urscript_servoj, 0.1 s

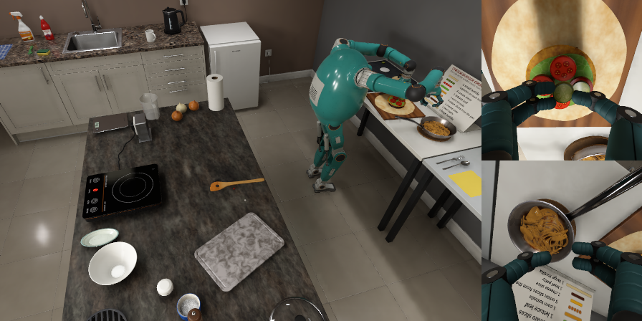R joints 76 96 -58 118 95 -85 -87, 409 -378 1051, 20 -6 -98, -61 77 -17, 26, tips 0 -22 129, 12 21 131, -12 21 131. L joints 91 17 -68 87 -97 95 82, 396 -89 955, 2 1 -100, 100 -8 2, 20, tips 0 22 129, 12 -16 131, -12 -14 130. Torso joints 486. Base. Camera -1049 -1829 2151, 11 71 -69, 99 -16 0
servoj([1.3284, 1.6820, -1.0121, 2.0575, 1.6526, -1.4775, -1.5186]) # right
rq_move(203) # right
set_thumb([0.000, -0.022, 0.129]) # right
set_index([0.012, 0.021, 0.131]) # right
set_middle([-0.012, 0.021, 0.131]) # right
servoj([1.5967, 0.2948, -1.1827, 1.5123, -1.6983, 1.6653, 1.4365]) # left
rq_move(215) # left
set_thumb([0.000, 0.022, 0.129]) # left
set_index([0.012, -0.016, 0.131]) # left
set_middle([-0.012, -0.014, 0.130]) # left
set_torso([0.486])
set_base([0.000, 0.000, 0.0000])

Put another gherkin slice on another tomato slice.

servoj([1.3274, 1.6833, -1.0121, 2.0572, 1.6534, -1.4759, -1.5199]) # right
set_index([0.012, 0.020, 0.130]) # right
servoj([1.5984, 0.2982, -1.1837, 1.5215, -1.7033, 1.6641, 1.4426]) # left
rq_move(223) # left
set_thumb([0.000, 0.020, 0.128]) # left
set_index([0.012, -0.013, 0.130]) # left
set_middle([-0.012, -0.013, 0.129]) # left
set_base([0.000, 0.000, 0.0001])
